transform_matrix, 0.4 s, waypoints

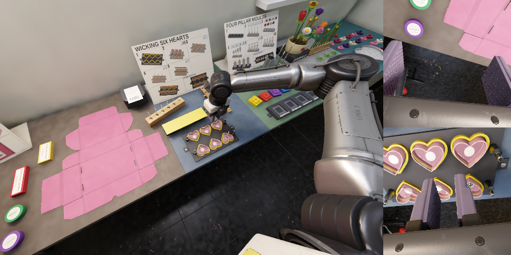R 452 -348 900, 0 0 -100, -11 -99 0, 20. L 620 407 1043, 0 0 -100, 0 -100 0, 94. Camera 215 -42 1399, 42 -32 -85, -61 -79 0
right matrix: 0.994 -0.108 -0.002 0.452 -0.108 -0.994 0.002 -0.348 -0.002 -0.002 -1.000 0.900; gripper: 0.020
left matrix: 1.000 0.001 0.000 0.620 0.001 -1.000 0.000 0.407 0.000 0.000 -1.000 1.043; gripper: 0.094

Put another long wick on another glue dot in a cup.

right matrix: 1.000 0.009 0.003 0.598 0.009 -1.000 0.003 -0.300 0.003 -0.003 -1.000 0.900
